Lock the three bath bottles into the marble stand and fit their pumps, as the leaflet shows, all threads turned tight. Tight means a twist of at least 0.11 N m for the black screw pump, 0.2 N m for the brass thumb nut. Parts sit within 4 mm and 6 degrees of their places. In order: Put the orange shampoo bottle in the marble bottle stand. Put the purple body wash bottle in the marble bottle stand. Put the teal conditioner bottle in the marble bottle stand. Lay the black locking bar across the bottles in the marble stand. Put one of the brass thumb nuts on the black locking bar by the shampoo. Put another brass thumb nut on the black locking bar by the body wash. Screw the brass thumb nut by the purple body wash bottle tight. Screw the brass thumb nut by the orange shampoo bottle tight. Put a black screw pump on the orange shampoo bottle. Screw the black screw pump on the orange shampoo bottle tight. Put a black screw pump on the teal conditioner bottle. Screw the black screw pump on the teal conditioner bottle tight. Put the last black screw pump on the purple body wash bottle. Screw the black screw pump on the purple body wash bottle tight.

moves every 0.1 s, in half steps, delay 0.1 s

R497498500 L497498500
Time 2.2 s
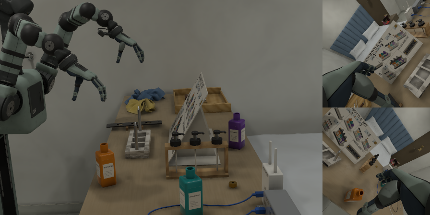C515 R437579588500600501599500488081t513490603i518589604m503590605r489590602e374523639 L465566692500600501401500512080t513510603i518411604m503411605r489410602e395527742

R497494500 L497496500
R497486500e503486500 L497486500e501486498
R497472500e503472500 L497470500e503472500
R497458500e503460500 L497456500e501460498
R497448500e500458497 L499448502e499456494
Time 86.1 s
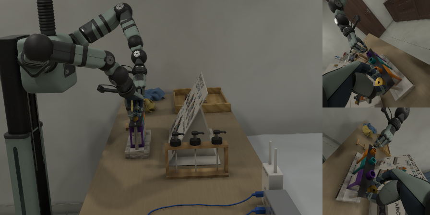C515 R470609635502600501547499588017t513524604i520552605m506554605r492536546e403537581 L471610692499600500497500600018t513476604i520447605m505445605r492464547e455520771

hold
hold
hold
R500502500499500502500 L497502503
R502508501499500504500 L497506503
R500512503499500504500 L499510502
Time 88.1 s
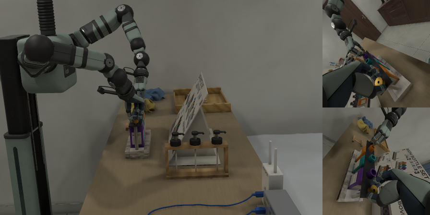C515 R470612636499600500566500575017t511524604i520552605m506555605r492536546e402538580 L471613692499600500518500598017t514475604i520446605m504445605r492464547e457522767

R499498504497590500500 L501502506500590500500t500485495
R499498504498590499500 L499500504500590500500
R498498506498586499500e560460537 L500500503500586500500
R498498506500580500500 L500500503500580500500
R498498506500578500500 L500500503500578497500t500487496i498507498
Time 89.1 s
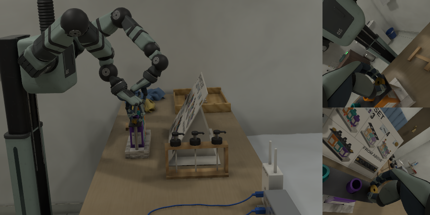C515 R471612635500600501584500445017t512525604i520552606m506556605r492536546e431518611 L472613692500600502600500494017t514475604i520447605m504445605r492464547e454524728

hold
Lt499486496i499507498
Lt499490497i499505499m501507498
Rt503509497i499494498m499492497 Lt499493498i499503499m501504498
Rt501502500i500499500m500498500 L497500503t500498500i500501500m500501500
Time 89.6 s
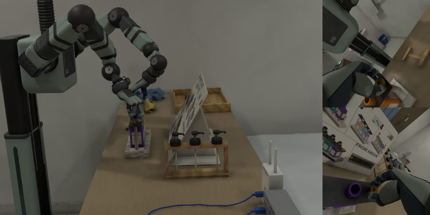C515 R471612635501600501578500438017t513525604i520553606m506556605r492536546e432517614 L472613692500600502599500486018t513476604i520447605m505445605r492464547e453524727

Rt500499500i500501500m500501500 Lt501500500i500500499m499500500
Lt501500500i500499500m499500500
Rt500499500i500500499 Lt500500499m500499500
Rt500498500i500500499m500500499 Lt500501500i500499500m500499500
Rt500496500i500503500m500502499 Lt500503500i500496500m500496500
Rt500493500i499509500m500506499r500499503 Lt499506500i500494500m500493499r500501503
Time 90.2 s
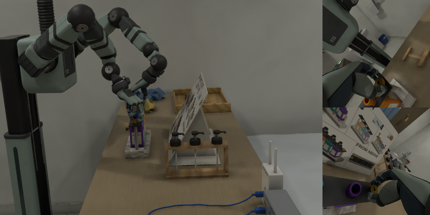C515 R471612636501600501579500438022t513523604i520555605m506560605r492536546e432517614 L472613692501600502599500486022t514478604i520445605m504443606r492464547e453524727

Ri499508500m500506500r500499504 Lm501495500r500502505
Ri500504499m500504500r500500506 Li500496500m501498500r500502506
Rm499499501r500499505 Lr500501505
Ri500499500m499497500r500499504
R499500502500492500500r500499503 L497498500500492500500r500500502
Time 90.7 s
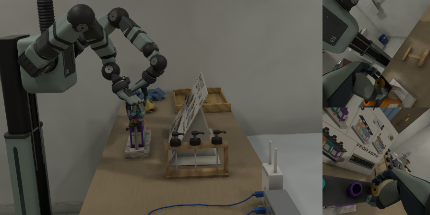C515 R471612636500600501579500438034t513517604i520562605m505564605r492535553e432517614 L472613692501600502599500486033t513484604i520438605m505438605r492466554e453524727

R499500502500468500500 L497498500500468500500
R497498500498444499500 L497500503499444502500r500500501
R496498499498430499500 L497500503499430502500
R496498499500426500500e414556390 L497498503498424499500e523502589
R497498497499424502500 L496498502498422499500
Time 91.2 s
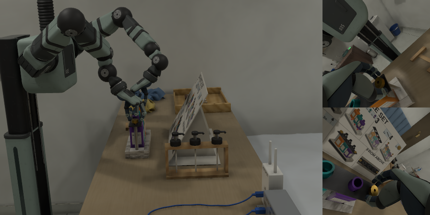C515 R471612636500600501597500475033t513517604i520562605m505563605r492534555e419523594 L472613692500600501596500527033t513484604i520438605m505438605r492466555e458524742

R498498499500420500500 L496498502500420500500
R497500500500416500500 L497498503500420500500
R497500500500408500500 L499498502498412499500
R497498500498398499500 L497498500498400499500
R497498500500390497500e503514497 L499498502498392499500
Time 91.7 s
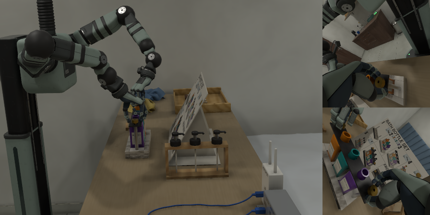C515 R471612636499600500587501549033t513517604i520562605m505562605r492534555e402536580 L471613692500600501551499586033t513484604i520438605m505438605r492466555e457523764

R496498502501388498500 L499498502498390499500
R496500502500388500500 L500500500500388500500
R496500502500388500500 L498500499500390500500e493482486
R496498502502394501500 L500498500498396499500
R496496502502406501500 L500498500498406499500e496478432
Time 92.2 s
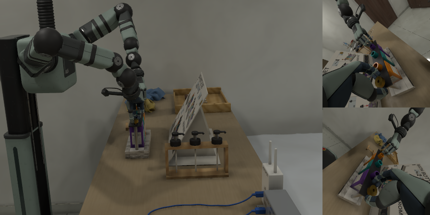C515 R471612635500600500505500600033t513517604i520562605m505562605r492534555e417530589 L471613692500600501455499589033t513484604i520438605m505438605r492466555e455518766

R495496503500412500500 L498496499500412500500
R495498503500414500500m501501501 L497498500500414500500
R495498503500414500500 L498498499500414500500e480484377
R497498503500408500500e569462624 L498498499500408500500
R500498503500398497500e563462650 L500500500500398500500e473512379
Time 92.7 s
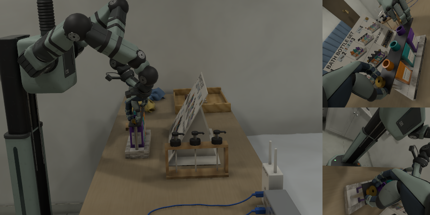C515 R470612635500600500432500573033t513517604i520562605m506562606r492534555e435521614 L471613691500600500405500530033t513484604i520438605m505438605r492466555e450513738

R499496502498400499500 L500500503501398498500
R497494503498414499500 L499500502501412498500e474516422
R497496503500440500500 L497498500500438500500
R497498503500470500500 L497498500500470500500
hold
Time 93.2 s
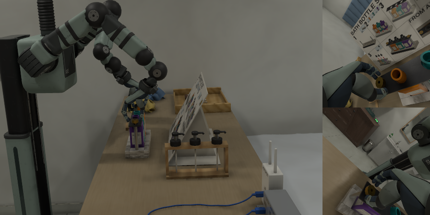C515 R470611635500600500400500510033t513517604i520562605m506562606r492534555e442516643 L472613691501600499409500459033t513484604i520438605m505438605r492466555e445516721

hold
hold
hold
Ri500499500m500498499 Lt500499500m500501500
Rt500504500i500495500m500494499 Lt500495500i500504500m500505500
Rt500507501i500492500m500491500 Lt500492500i500507500m500508500
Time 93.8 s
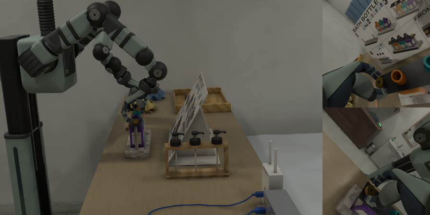C515 R470612635500600500400500509030t513518604i520561605m506560605r492534555e442517643 L472613691500600500409500458031t513483604i520439605m505439605r492466555e445516721

Rt500510500i500490500 Lt500490500i500510500m500505500
Rt500498500i500495500 Lt500496500i500504500m500505500
R496498502t500503499i500499499 Lt500502500m500500499
Rt501510497i499497498m499497498r500500499 Lt500495498i499501499m500504498
Rt501518496i499495498m499494497r500500497 Lt501487497i499505499m500506498r500500498
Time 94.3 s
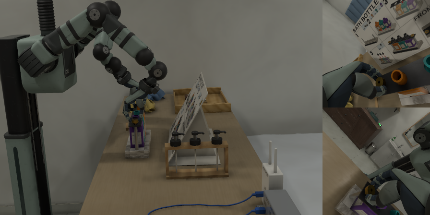C515 R470612635500600500400500509021t513520604i520554605m505553605r492534555e442516643 L472613691500600500409500458021t513478604i520445605m505444605r492466555e445516721

R499498502500502500500t501519495i499493498m499493497 L497500503500502500500t502482495i499507498m500509497
R496498502500522500500 L496498502500522500500r500500497
R496498502500548500500i499492498r500500498e497510443 L499498502500546500500t502483495i499508498m499509497
R496500502500572500500r500500498 L499498502500572500500r500500498
R497500503500590500500t503517495m500496498r500500498 L497498503500588500500r500500498
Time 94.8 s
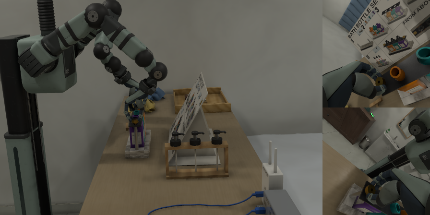C515 R470612635501600500407501538017t511522604i520553605m505551604r492534551e441517633 L472613691500600500401500488018t514476604i520446605m504446605r492466552e446513727

R499500502500598500500 L496500502498596499500t500483495i498506498r500500498
R499500502500600500500r500500498 L496500502498596499500e528494614
R500500503500598500500 L497500503500594500500r500500498e508486600
R500500500502598501500 L497500503500594500500e496484580
R500500500502598501500t505517495r500501498 L497498503500598500500
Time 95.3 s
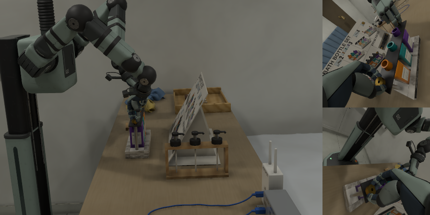C515 R471612635500600500470500595017t511523604i520553605m505552604r492534549e428517607 L472613691500600501426500567017t514476604i520446605m504446605r492466549e450509751

R501500498500600500500 L497498503498602499500t499484495i499508498m501508497r500499499
R503500500498600499500e433502442 L499500504497602500500
R501500498498602499500 L499500504497602500500
R501500498500600500500t504516495i498491497r500501500 L499500502500600500500
R501500498500600500500 L499500502501602498500r500499499
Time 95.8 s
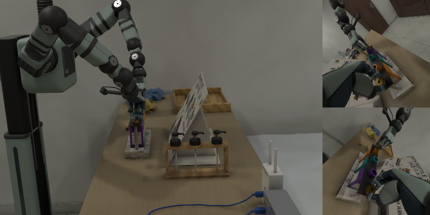C515 R471612635500600500557500582017t512523604i520554605m505551604r492535547e411517594 L471613692500600500507500600018t513476604i520446605m505445605r492465548e454516763

R501498498498600499500 L500500503500600500500
R501498498498600499500 L500500503500600500500
R501498498500596497500 L499500504500596500500
R503498500500588497500 L499500504500588500500
R503498500498584499500 L500500503500584500500
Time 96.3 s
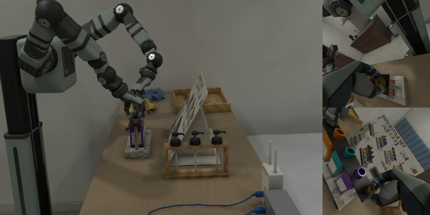C515 R471612634500600500600500510017t514523604i519554605m505550604r492536547e413510601 L472613692500600500581500559018t513476604i520446605m505445605r492464547e457521747

R502496501498582499500t501517495m500497499 L500500503500582500500
R503496503500580497500 L500500503500580500500
R503498503501574498500 L499500502500574500500
R503498503500564500500 L499500502501562498500
R502498501498542499500 L499500502501540498500
